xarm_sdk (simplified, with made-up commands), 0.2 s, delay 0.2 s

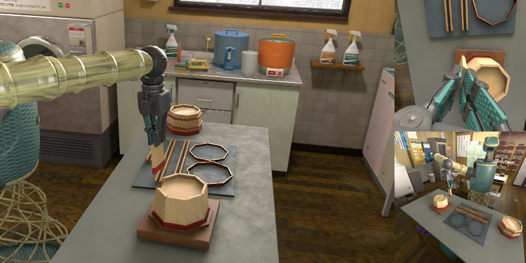R 586 -397 248, 7 2 -100, 76 -65 4, 8. Camera 428 -1408 724, 25 88 -40, 97 -25 4
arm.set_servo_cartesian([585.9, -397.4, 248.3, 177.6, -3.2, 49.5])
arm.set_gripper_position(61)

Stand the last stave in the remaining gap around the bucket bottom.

arm.set_servo_cartesian([569.8, -450.3, 230.1, 183.8, 0.1, 62.1])
arm.set_gripper_position(2)
